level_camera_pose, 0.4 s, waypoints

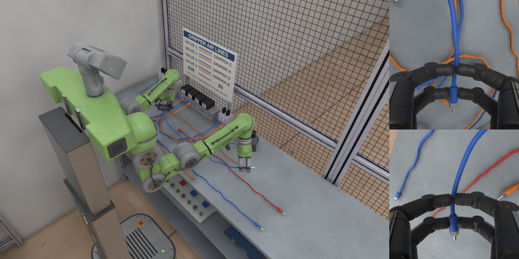R 249 1107 911, 7 96 -28, 11 28 96, 0, tips 18 -8 129, 18 7 129, -18 10 128, -18 -12 128. L -187 1126 1402, -28 96 4, -95 -27 -17, 0, tips 19 9 130, 18 -6 129, -18 -11 129, -18 11 128. Base. Camera 1217, 0 68 73, 100 -1 0
R562777478507596472511528596000t500500500i500500500m500500500r500500500 L453782601472596504405473483000t500500500i500500500m500500500r500500500 B500500500

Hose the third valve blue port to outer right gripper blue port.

Rt500520485i500470474m500473478r500530478 Lt500480484i500529474m500528478r500471477 B512500500
